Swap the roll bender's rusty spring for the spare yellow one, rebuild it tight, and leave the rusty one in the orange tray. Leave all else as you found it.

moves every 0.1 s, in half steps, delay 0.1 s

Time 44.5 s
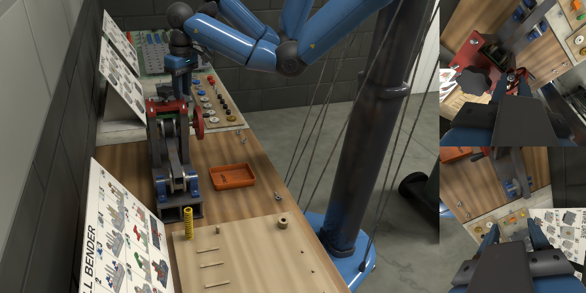C535 R476616538471595493405470493062e557606558 L470625489499600500563500578026e547588472

L497498500500500500474
hold
L500498500
hold
L500498500500492500500
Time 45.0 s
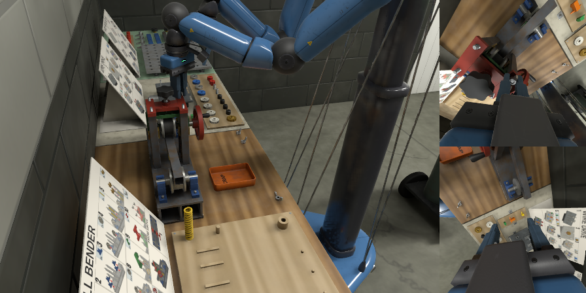C535 R477616538471595493405470493062e557606558 L469625489500600501563500577015e545586472

L500498500500454500500
L500498500500412500500
L500496500500396500500
L500496500501392498500
L500496500501392498500
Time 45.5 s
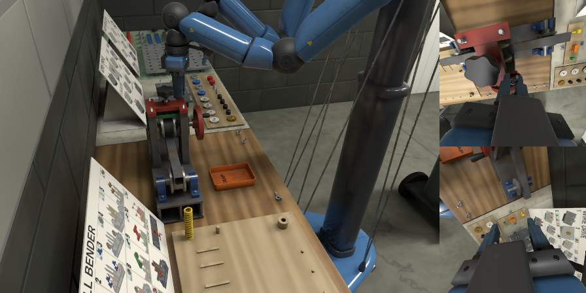C535 R476616538471595493405470493062e557606558 L469625489500600500502500600015e545586472

L500494500500392500500
L502494501500392500500
L502494501500392500500
L502494501500392500500
L500496500501390498500
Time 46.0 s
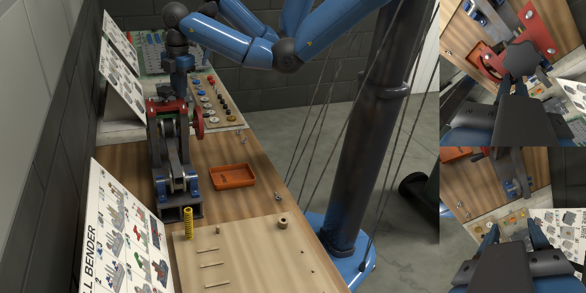C535 R476616538471595493405470493062e557606558 L469625489500600500415500552015e545586472

L500496500501390498500
L500496500500392500500
L499496502500392500500
L499496502500392500500
L499496502500392500500
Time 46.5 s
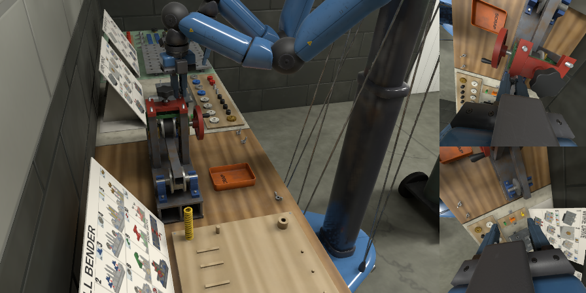C535 R476616538471595493405470493062e557606558 L469625489500600500412500452015e544586472

L499494502500398500500
L500486500500438500500
L500476500500480500500
L500472500502496501500
L503474500500500503500
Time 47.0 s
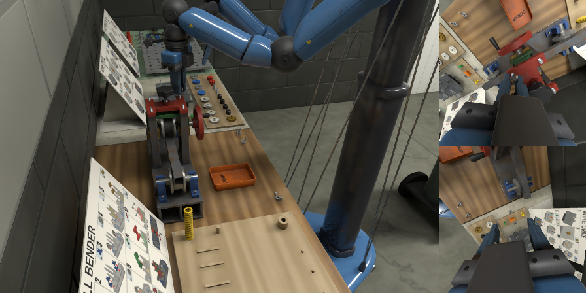C535 R476616538471595493405470493062e557606558 L468621490500600501454500411015e544585472

L503484500
hold
hold
hold
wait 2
L510498495502508504500
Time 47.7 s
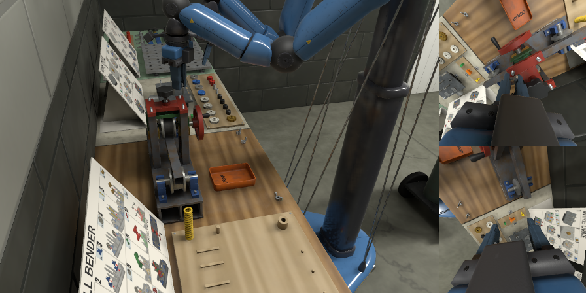C535 R476616538471595493405470493062e557606558 L469618490498600501454500411015e544585472

L523498491502518510500
L544498483501534517500
R501498498 L563498473499550523500
R498496487500498500500 L581500464495568524500
R492496472500496500500 L594506462489580519500
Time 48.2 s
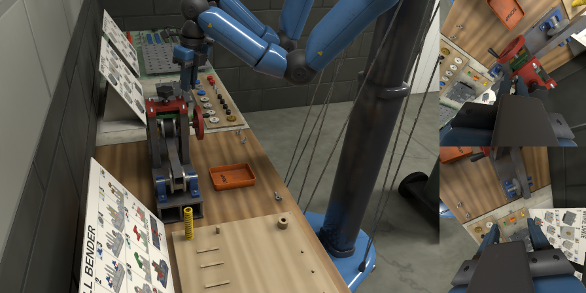C535 R476616538471595493405470493062e557606558 L478618486486599503433493426015e556595469

R484492449500494500500 L590524467484586510500
R475490425501490498500 L579544473480588499500
R468490412501488496500 L571560477479590490500
R463488405500486494500 L565566480482590484500
R465488400500486494500 L567566481486590483500
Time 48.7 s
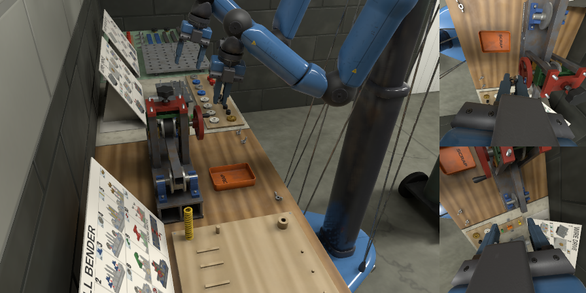C535 R471614522473596491405472486062e548603552 L501626477483598504401483500015e581606463

R469488399501488490500 L568566482489590482500
R474490398502492486500 L570564481491590486500
R478494397504494483500 L570564481494590489500
R482498402509498481500 L565568483497590495500
R484498412513500479500 L563574483498590499500
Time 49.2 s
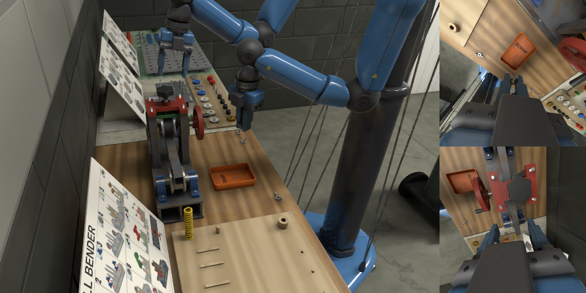C535 R463612494486599492404484476062e531591535 L520645472499600501436499577015e596608460

R488500437510500482500 L558584485500590500500
R495500464506500487500 L553594485500590500500
R497500485 L547600488500588500500
R500498497 L543602493500584503500
L538590493500574503500
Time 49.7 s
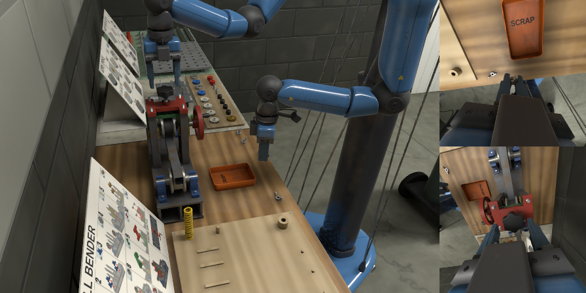C535 R460612478500600500403500475062e521578523 L535670467501600500517499598015e614608457

R500500503500500500500 L529572494499560502500
L518548494500540500500
L511528496500524500500
L504512498
R500498500 L503504500
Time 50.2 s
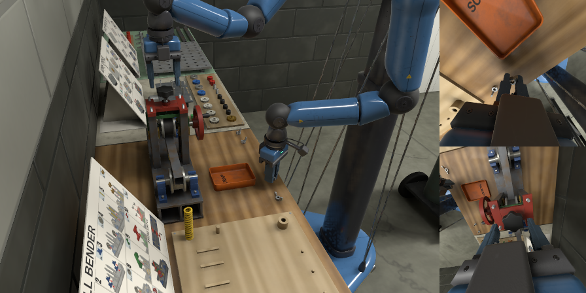C535 R460612479500600500403500475062e521578523 L542688466500600500562500578015e619607457

L502500501500500500500
hold
R502502501 L500500500
R500514500 L500510500
R500528500 L500520500
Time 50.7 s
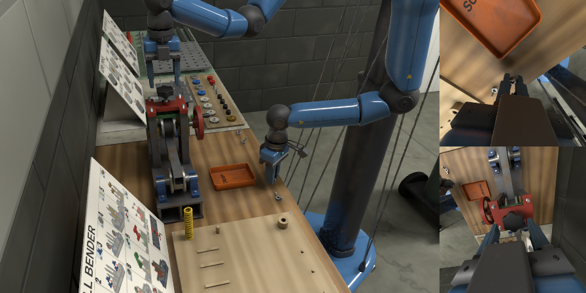C535 R460612479500600500403500475062e521578523 L542688466500600500563500578015e619607457

R500534500 L500526500
R500530500 L500524500
R500518500 L500514500
R500506500500502500460 L500504500500500500513
R500500500500502500460
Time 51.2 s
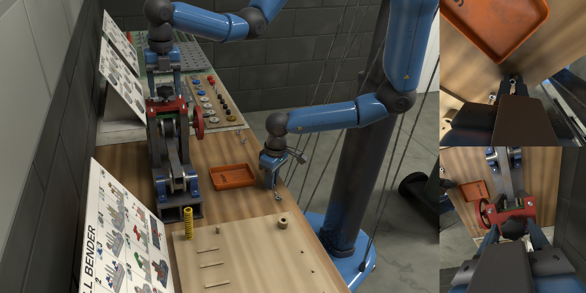C535 R460619479500600500403500475062e523579524 L542694466500600500563500578015e617607457

R500498500500500500460
hold
hold
R500498500500500500460 L500498500
R500498500500500500490 L500496500
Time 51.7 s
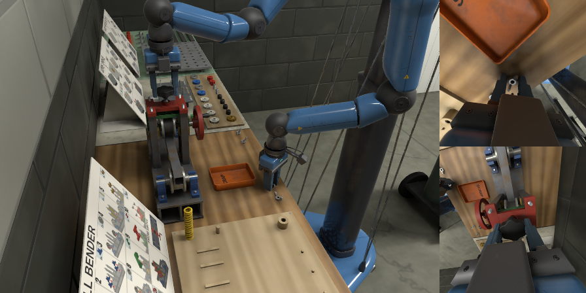C535 R460619479500600500403500476049e523579524 L542694466500600500563500578028e617607457

R500490500500500500490 L500484500
R500478500500500500490 L500468500
R500460500 L497440497
R503450500497500503500 L492414493500496500500
R503450500495500509500 L477404480500484503500
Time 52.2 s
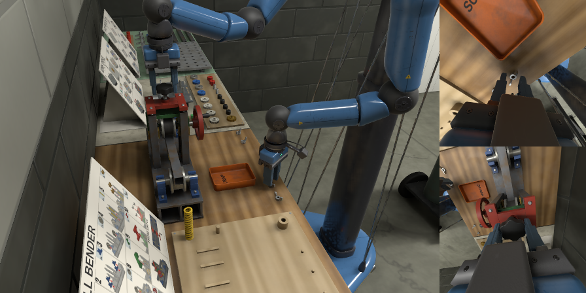C535 R460617479500600500403501476049e522578524 L542689466500600500563500578028e619607457

R502462501494500510500 L461404466502472504528
R502480501495500506500 L446410456502466504500
R500492500 L438418449500462506500
L435420446500460506500
L434418445500460506500
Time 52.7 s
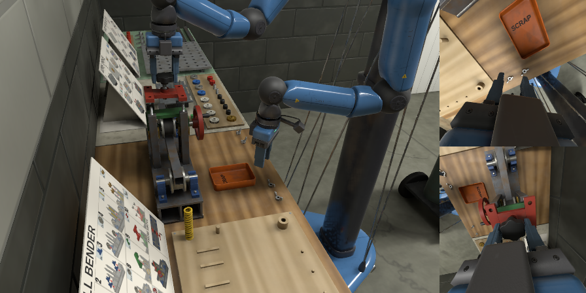C535 R460609479495600496403494476049e523580525 L530661456496600501541501591045e613608459

L437418445500460506500
L438418446500460506500
L440420448500460506500
L440420448500460506500
L441424452499462510500
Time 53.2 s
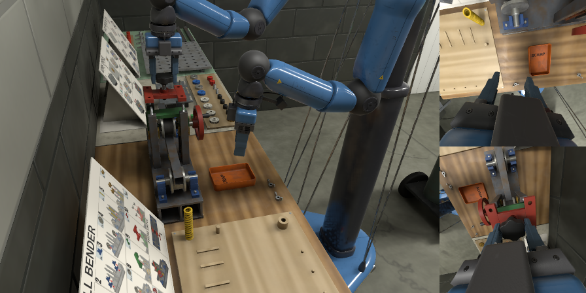C535 R460609479495600496403494476049e523580524 L512639441490599500503500600056e592608456

L447432457498468514500
L462450467498476514500
L480468480499486510500
L494484492499494504500
L498494499499498502500
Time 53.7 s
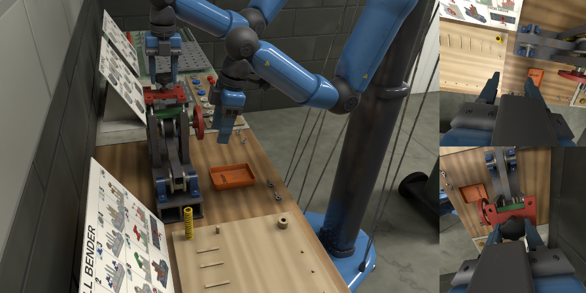C535 R459609478495600496403494476049e523580524 L499623430480598496476499597056e578605452

L502498501
hold
hold
hold
hold
